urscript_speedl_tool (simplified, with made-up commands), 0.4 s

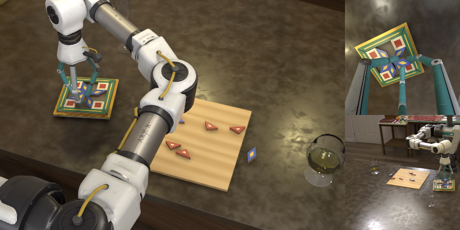R -262 949 998, 0 100 -1, -85 0 -53, 24, tips 0 -18 199, 15 10 199, -17 9 200. Base. Camera 1820, 0 72 70, 100 0 0

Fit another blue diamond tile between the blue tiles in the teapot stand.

speedl(in_tool([-0.003, -0.001, 0.005, 0.00, 0.00, 0.00]), a=5)
rq_move(242)
set_thumb([0.000, 0.000, 0.000])
set_index([0.000, 0.000, 0.000])
set_middle([0.000, 0.000, 0.000])
set_base([0.000, 0.000, 0.000])
